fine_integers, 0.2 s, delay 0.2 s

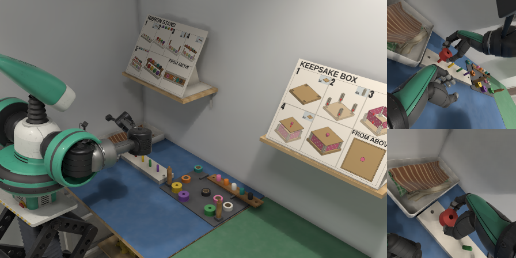R 594 109 89, -1 3 -100, 98 18 -1, 41, tips 15 18 124, 24 74 125, 6 74 125, -10 42 56, -22 41 51. L 460 106 90, -6 -97 -24, -96 -1 26, 22, tips 15 -28 124, 21 -66 126, 4 -66 125, -13 -66 122, -27 -68 109. Base. Camera -641 -1279 1165, 68 56 -47, 64 -77 1
59360,10906,8894,-19972,-23898,-247,4078,1522,1814,12430,2392,7396,12526,646,7388,12483,-1037,4178,5612,-2155,4125,5135,46006,10622,8992,14830,-11951,8601,2214,1503,-2842,12392,2098,-6552,12577,395,-6560,12503,-1266,-6601,12172,-2725,-6790,10924,0,0,0

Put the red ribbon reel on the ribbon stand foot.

59265,10904,8093,-19973,-23896,-246,2607,1601,3563,12034,2280,6436,12348,626,6526,12236,-1060,4204,5570,-2109,4123,5139,46000,10610,8998,14831,-11954,8604,2227,1499,-2839,12392,2119,-6529,12516,395,-6641,12539,-1269,-6606,12170,-2722,-6806,10925,-21,9,-2
